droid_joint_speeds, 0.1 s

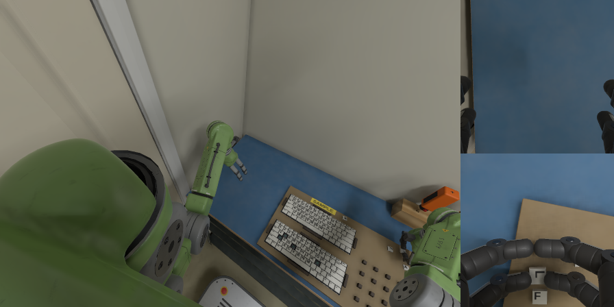R joints 17 27 36 23 140 95 -56, 616 -411 32, 5 -22 -97, -98 -21 0, 0, tips 18 -10 128, 18 5 127, -18 14 131, -18 -14 131. L joints 21 -24 74 63 49 -126 115, 489 331 134, 21 0 -98, 0 -100 0, 126, tips 18 74 147, 18 -74 147, -18 -74 147, -18 74 147. Torso joints 795. Base. Camera 98 45 789, 53 38 -75, 58 -81 0

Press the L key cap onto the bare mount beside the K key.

[-0.10, -0.37, 0.40, 0.19, -0.30, 0.53, 0.56, 0.97, 0.000, 0.012, -0.002, 0.000, -0.019, -0.010, 0.000, -0.020, -0.010, 0.000, 0.020, -0.010, 0.00, 0.00, 0.00, 0.00, 0.00, 0.00, 0.00, 0.00, 0.000, 0.000, 0.000, 0.000, 0.000, 0.000, 0.000, 0.000, 0.000, 0.000, 0.000, 0.000, 0.000, 0.000, 0.000, 0.00]
